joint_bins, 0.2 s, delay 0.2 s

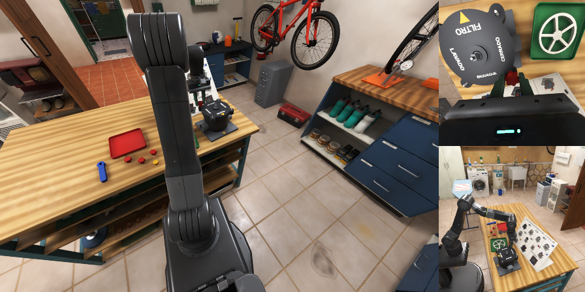R joints 12 36 65 0 79 -19, 593 -184 160, 0 0 -100, -11 99 0, 30. Torso joints 386. Base. Camera -94 -29 586, 62 -24 -74, -36 -93 0

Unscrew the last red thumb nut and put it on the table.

128 128 128 128 128 39 47 128 128 128 128
